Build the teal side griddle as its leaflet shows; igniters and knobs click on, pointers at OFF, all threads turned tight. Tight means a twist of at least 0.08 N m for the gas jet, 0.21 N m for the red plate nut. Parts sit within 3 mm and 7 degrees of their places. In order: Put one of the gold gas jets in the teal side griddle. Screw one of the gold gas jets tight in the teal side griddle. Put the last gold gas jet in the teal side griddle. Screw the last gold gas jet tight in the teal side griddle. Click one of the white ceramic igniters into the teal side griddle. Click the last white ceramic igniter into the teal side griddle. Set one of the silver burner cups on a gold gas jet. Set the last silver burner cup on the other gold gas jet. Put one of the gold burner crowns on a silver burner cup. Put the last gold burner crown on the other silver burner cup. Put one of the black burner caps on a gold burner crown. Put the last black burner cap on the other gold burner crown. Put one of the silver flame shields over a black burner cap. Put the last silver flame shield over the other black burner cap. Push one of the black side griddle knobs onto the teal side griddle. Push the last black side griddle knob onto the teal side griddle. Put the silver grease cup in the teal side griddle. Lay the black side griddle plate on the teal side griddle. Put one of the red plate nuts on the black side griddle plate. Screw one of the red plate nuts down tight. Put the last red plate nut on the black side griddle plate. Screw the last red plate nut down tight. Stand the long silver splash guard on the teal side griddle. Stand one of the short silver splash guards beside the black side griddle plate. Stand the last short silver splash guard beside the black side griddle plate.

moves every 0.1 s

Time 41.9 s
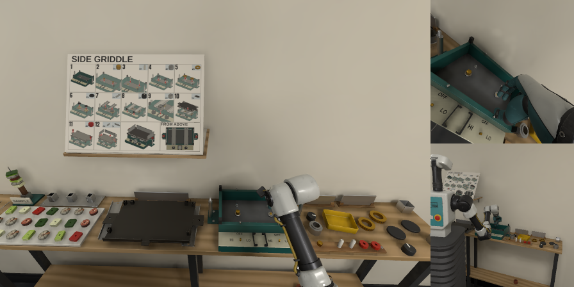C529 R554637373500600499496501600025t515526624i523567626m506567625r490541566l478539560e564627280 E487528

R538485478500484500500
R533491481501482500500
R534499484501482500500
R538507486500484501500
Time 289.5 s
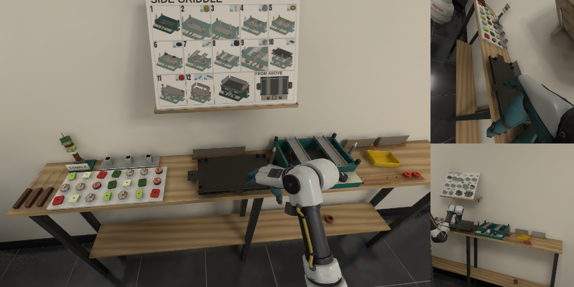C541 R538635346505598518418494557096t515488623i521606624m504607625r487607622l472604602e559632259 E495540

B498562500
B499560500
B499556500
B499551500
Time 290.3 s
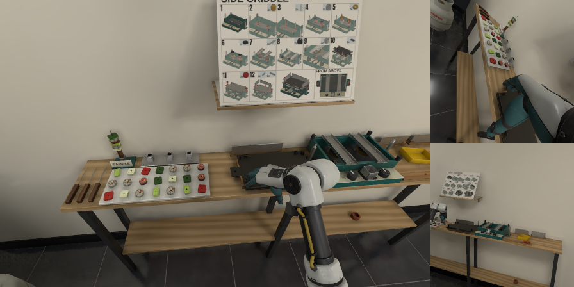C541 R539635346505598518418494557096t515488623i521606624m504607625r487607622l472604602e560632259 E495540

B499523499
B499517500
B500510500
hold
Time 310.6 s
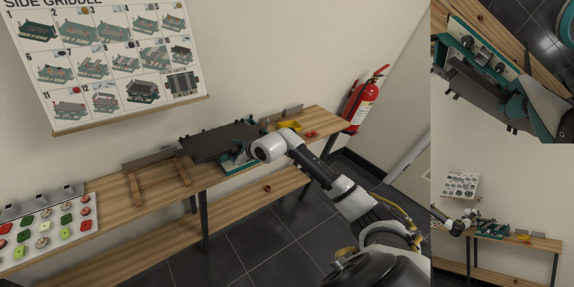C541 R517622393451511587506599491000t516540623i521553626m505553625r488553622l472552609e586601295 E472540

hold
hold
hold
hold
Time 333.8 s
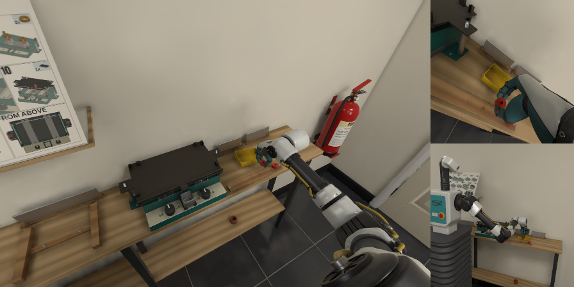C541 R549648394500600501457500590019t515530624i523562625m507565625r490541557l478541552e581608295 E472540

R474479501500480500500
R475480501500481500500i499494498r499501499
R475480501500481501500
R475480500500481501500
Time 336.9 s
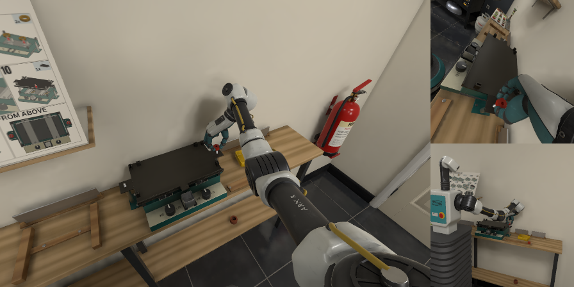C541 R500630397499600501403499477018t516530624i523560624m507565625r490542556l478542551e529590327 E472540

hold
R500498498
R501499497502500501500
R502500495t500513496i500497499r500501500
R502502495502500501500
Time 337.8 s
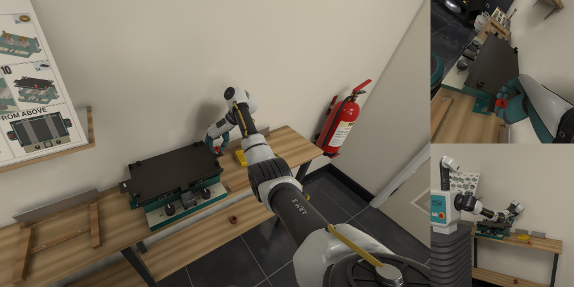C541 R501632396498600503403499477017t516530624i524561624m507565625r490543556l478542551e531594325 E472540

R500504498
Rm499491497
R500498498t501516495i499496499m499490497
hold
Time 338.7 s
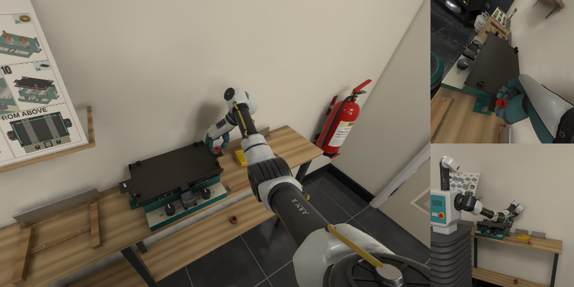C541 R501633396498600503402499479017t515530624i524560624m506565625r490543556l478542551e531594326 E472540

R500499498500533501500
R500498497499543501500t500514496m500491497
R500499498499549502500t501515495i499495498m500489496
R501499498499550502500t501511497i499496499m500492497
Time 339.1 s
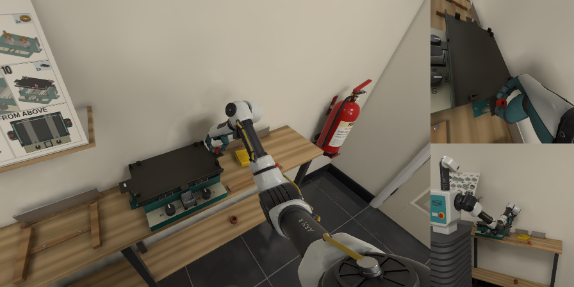C541 R500633396497600503408497538017t514531623i524561624m506566626r490543556l478542551e540608316 E472540

R501498498500534501500t501503499i500499499m500497499
Rt501498500i500501500m499500500
Rt501495501i500503500m499501500
Rt501494500i500505500m500503499
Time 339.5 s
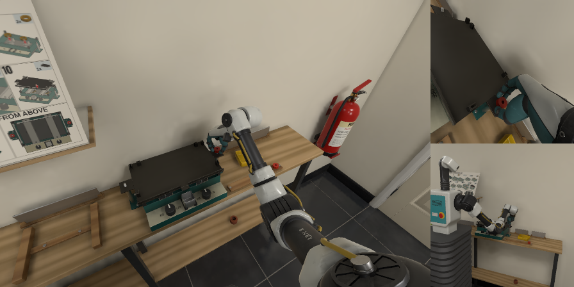C541 R500633396497600503417496556023t515529624i524564625m506570626r490543556l478542551e541613311 E472540

Rt500494501i500508501m500503499r500500503l500500503
Rt500495501i500508501r500498506l501498505
Ri500505500m500501499r500499504l501497504
R497498500500500501500i500501500m501500500r500498505l501498504
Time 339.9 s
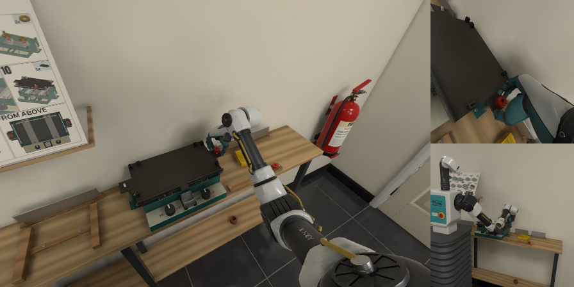C541 R501633396498600503417496556035t515523625i524572625m506573625r490542561l478539556e540613311 E472540

R493497505502500504500i500499500m500499500l500499504
R488497509504500507500m500499500r500499503l500500502
R488497505506500510500m500499500r500500502l500500502
R489496498507499512500r500500502
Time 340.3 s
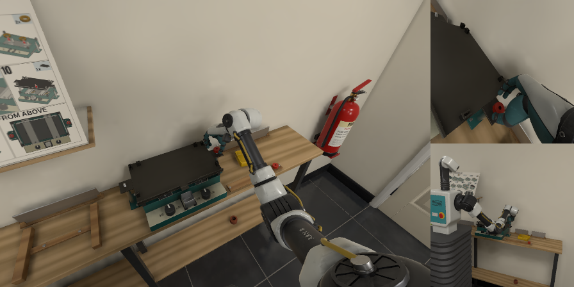C541 R497632399488599509418485555041t514515625i524571625m506572625r490540565l478539559e540613311 E472540

R491496495508499513500t500507499
R490497497508499512500t502510499
R490498501505499508500t502513498
R490499505503499504500t501515498
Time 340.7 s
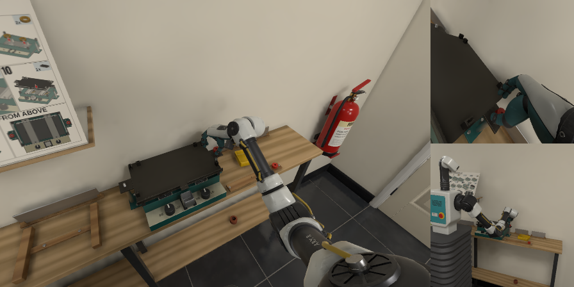C541 R493631399475596516420470553041t519515625i524571625m506572625r490540566l478539560e546616307 E472540

R492499509t498516498
R497499511501499501500t495514498
R502498511t493508498
R507498509t493503499
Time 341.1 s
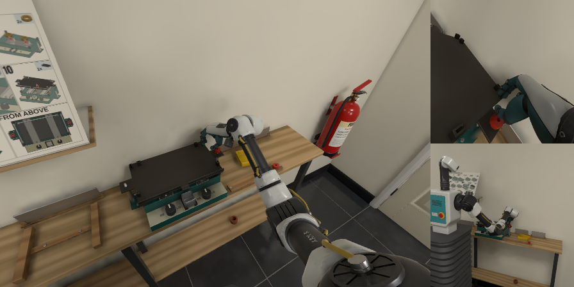C541 R493631402474595517420469552023t516533622i524571625m506572625r490540566l478539560e545614309 E472540

R508499505500499499500t495497501
R509499502t496493502
R509499498500499500500t498490502
R508499495t500488502
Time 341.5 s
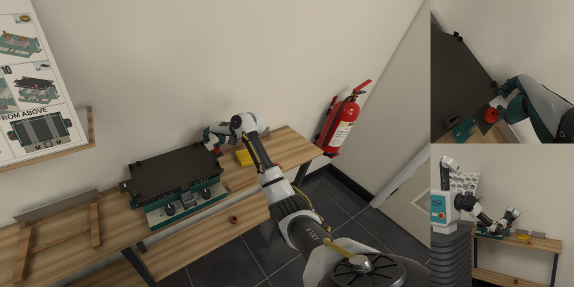C541 R496631404474595517420469551023t511534622i524571625m506572625r490540566l478539560e546613310 E472540

R507500492500499500500t501486503
R505501489t503484503
R502501487t505483503
R498501486499499500500t508483503
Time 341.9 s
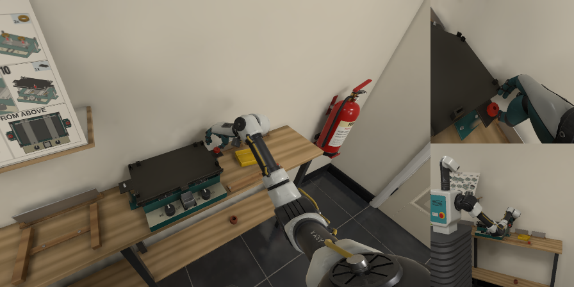C541 R498631401474595517419469550036t506521624i524571625m506572625r490540566l478539560e549613308 E472540

R493500486t512488502
R490499489500499500500t513496501
R489499493500499500500t510502500
R489499498t505506499
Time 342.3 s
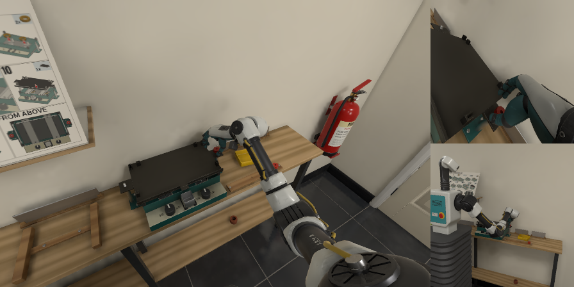C541 R495631398474595516418469549044t520512625i524571625m506572625r490540566l478539560e549615307 E472540

R491498501500499500500t501507499
R493498503t498508499
R496498506t497507500
R498498508501499500500t495508500
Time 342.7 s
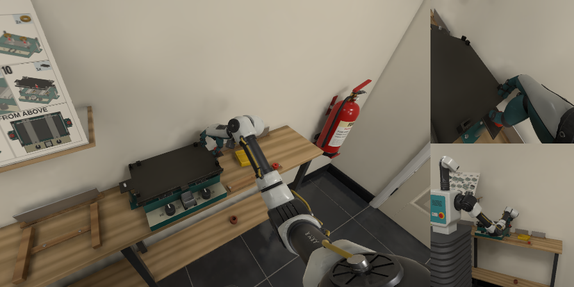C541 R492632400474595515418470548039t524518625i524571625m506572625r490540566l478539560e545615308 E472540

R501498510t492508500
R504498510501499500500t490507499
R508498510t488506499
R511500508500499500500t486501499
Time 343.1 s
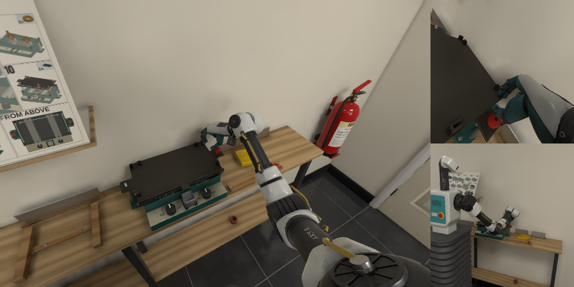C541 R494631403473595516418469548024t520532623i524571625m506572625r490540566l478539560e545613311 E472540

R512501502t486495500
R511501497500498499500t489490501
R509500492t493487502
R505500489t498486503
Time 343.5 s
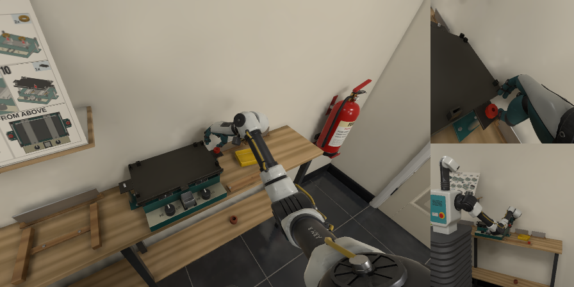C541 R497631402473595515417470546031t506525623i524571625m506572625r490540566l478539560e547612311 E472540

R501500488500499500500t503488502
R498498488t506493501
R495498489t508496501
R492499490t510500501
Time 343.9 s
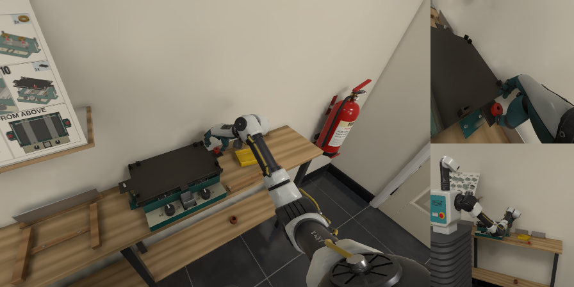C541 R497632399474595515416470545043t507514624i524571625m506572625r490540566l478539560e550613308 E472540

R489498493500499501500t511504501
R488499496t511508501
R488499500500499501500t510512500
R489499504t505514499
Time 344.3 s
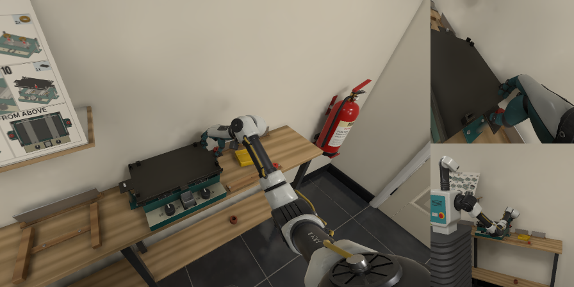C541 R493632398473595514416469544041t521515625i524571625m506572625r490540566l478539560e547614308 E472540

R492498507500499500500t501514498
R497498509t497511498
R501497510t495508499
R505497510501499500500t492504499
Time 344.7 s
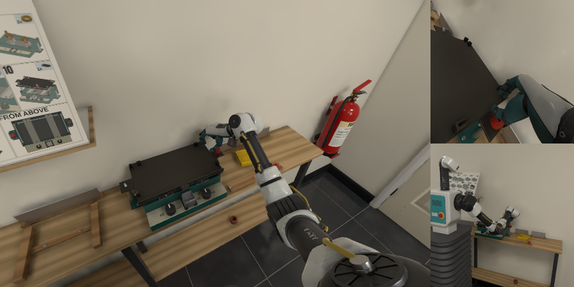C541 R492632401472595514416469544026t523530623i524571625m506572625r490540566l478539560e545613311 E472540

R508499508t490499500
R510500505t491495501
R511500501500499500500t492491502
R511500497t494488502
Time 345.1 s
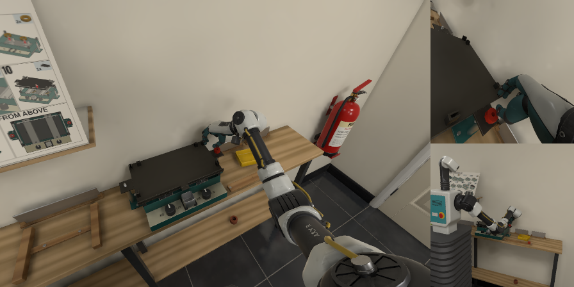C541 R495631403472595514415469543023t513534622i524571625m506572625r490540566l478539560e546611312 E472540

R509500493500499499500t496485503
R506501490500499499500t499483503
R503501488t503482503
R500502487499499500500t506484502
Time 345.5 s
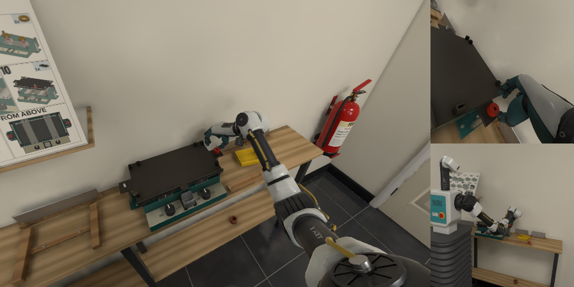C541 R497631400473595514414469541037t505519624i524571625m506572625r490540566l478539560e549611311 E472540

R495501487t510489502
R492499489t511497501
R490498492500499500500t511502501
R489499496t509506500
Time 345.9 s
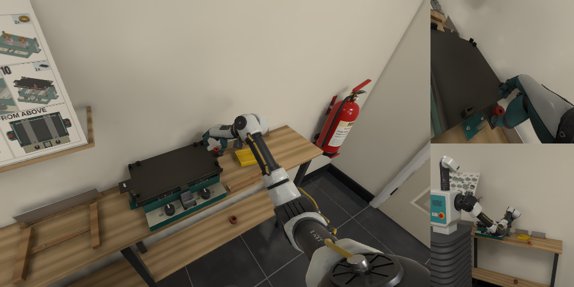C541 R495632398473595513414470540047t515510625i524571625m506572625r490540566l478539560e549613309 E472540

R489499500500499501500t507509500
R490499503t504512499
R493499506t500513499
R495498508501499500500t497513499
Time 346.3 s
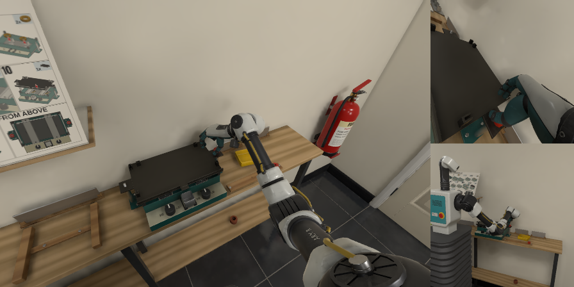C541 R492632399472595512414469540038t524518625i524571625m506572625r490540566l478539560e546613310 E472540

R500498510t494511499
R503497510501499500500t492509499
R507498510t490504499
R510500507500499500500t489498500
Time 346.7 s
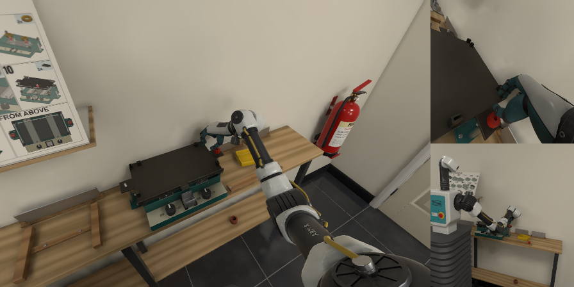C541 R493632403471595513413469539023t519533622i524571625m506572625r490540566l478539560e545610313 E472540

R511500502t490493501
R510500498t492490501
R506500497t495487502
Rt499485502
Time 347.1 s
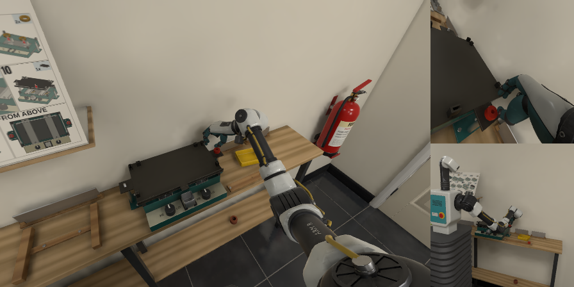C541 R496631403471595513413469538026t509531622i524571625m506572625r490540566l478539560e546609313 E472540

Rt502485502
R501500497t504485502
Rt506487502
Rt508490502
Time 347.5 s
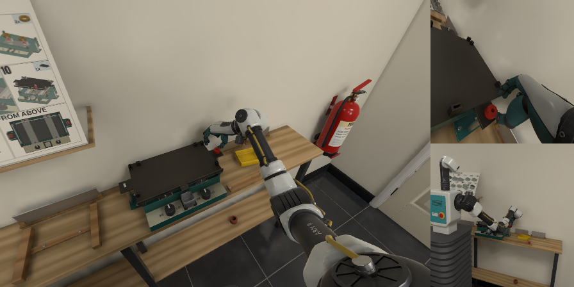C541 R496632403472595513413469538039t509517624i524571625m506572625r490540566l478539560e547609313 E472540

R501500496500499500500t508495501
R502499493t509498501
R502499490t509500501
R500499488t509502501
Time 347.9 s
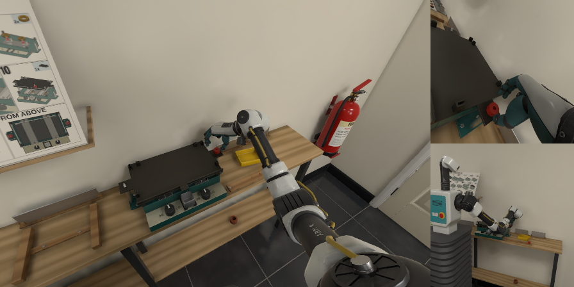C541 R497632401472595513412469537043t512513625i524571625m506572625r490540566l478539560e548610312 E472540

R497499487t509505500
R494499488499499500500t509508500
R491499490t508510500
R489499493500499501500t506511499
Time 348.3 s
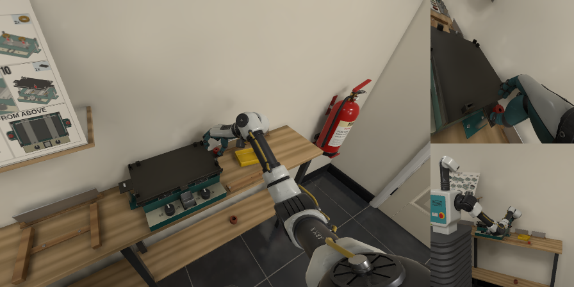C541 R495632397472595512412470536041t520515625i524571625m506572625r490540566l478539560e549612310 E472540

R488498497t502512499
R489498501t499511499
R492498505500499500500t496507499
R496499506t495502499
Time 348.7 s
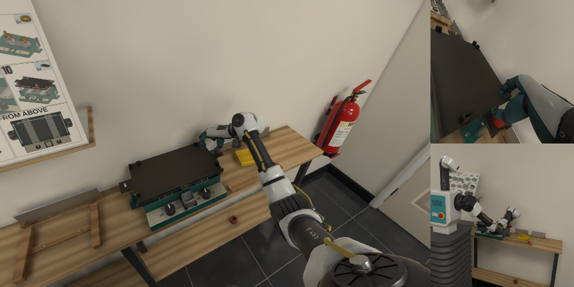C541 R492632398471595511412469535030t522527624i524571625m506572625r490540566l478539560e546612311 E472540

R498498508t494500499
R501498509501499500500t492498500
R505498509t491496501
R508499507t491493501
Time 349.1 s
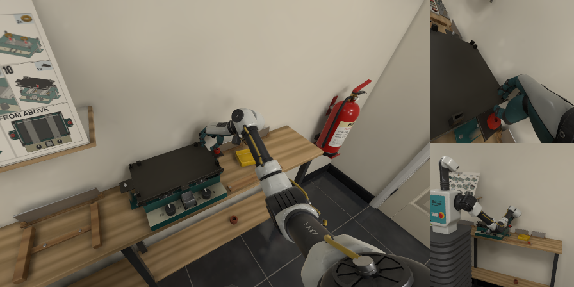C541 R492632402471595511412469534025t517531623i524571625m506572625r490540566l478539560e544610314 E472540

R510500504500499499500t492490501
R511501501t494488501
R511501497t496486502
R509501492500499500500t499486502
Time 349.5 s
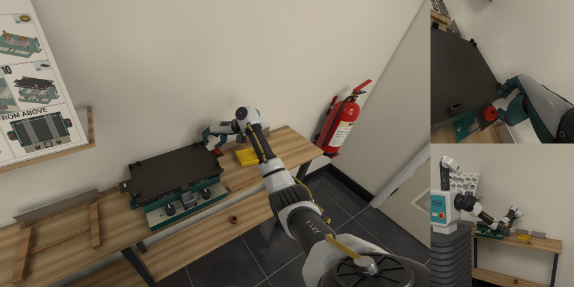C541 R496632402471595511411469533029t508528623i524571625m506572625r490540566l478539560e546608314 E472540

R506501489t503486502
R503501487499499500500t505487502
R499500487t508490502
R496499487t512495502
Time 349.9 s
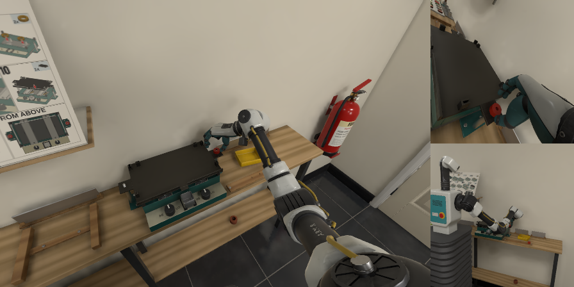C541 R496632399471595511411469532044t509512625i524571625m506572625r490540566l478539560e549610312 E472540

R493499489500499500500t511501501
R490500492t511505500
R488500495t509508500
R488500499t506511499
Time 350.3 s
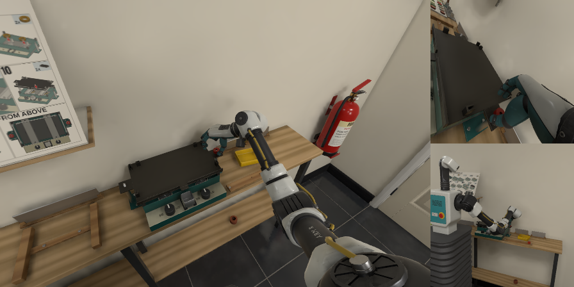C541 R493632397471595510410470532043t520513625i524571625m506572625r490540566l478539560e548611312 E472540

R488500503500499501500t503514499
R492499507t499510499
R496498509t495509499
R500499511500499500500t493505499
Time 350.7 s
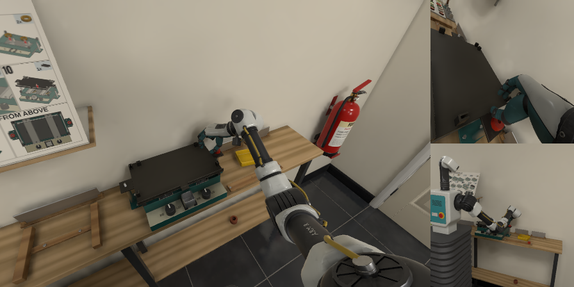C541 R491632400471595510410469531029t523527624i524571625m506572625r490540566l478539560e544610314 E472540

R504499512t491501500
R508499510t492497500
R512499506501499500500t493494501
R514499502t495492501
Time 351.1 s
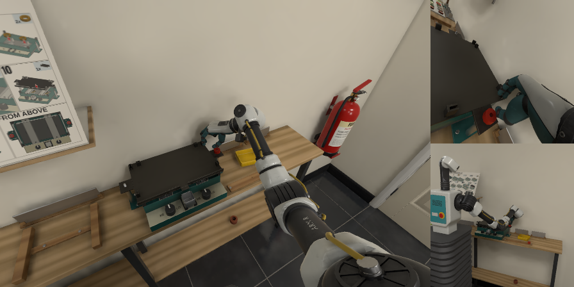C541 R494632404470595510410469530028t513528623i524571625m506572625r490540566l478539560e543606316 E472540

R513499497499499497500t498491501
R510500493497499492500t500492501
R506500489496499488500t502494501
R502500485496499486500t503499501
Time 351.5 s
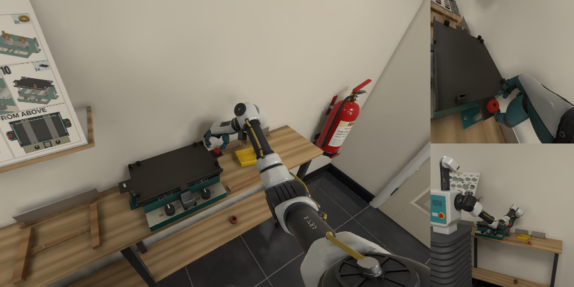C541 R498633401481598505406481530037t512519624i524571625m506572625r490540566l478539560e543606317 E472540

R500500485496499485500t503499500i500502500m500502500
R501501490496500485500t503501500
R502500495497500488500
R502499497498500493500
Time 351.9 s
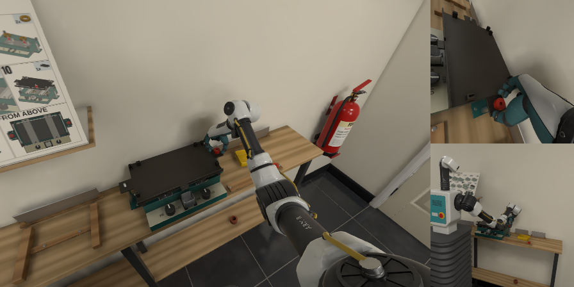C541 R500634398499600500405499530038t515520625i524573625m506573625r490540566l478539560e537606317 E472540

R501499498
hold
hold
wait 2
Rt500507500i500494500m500494500
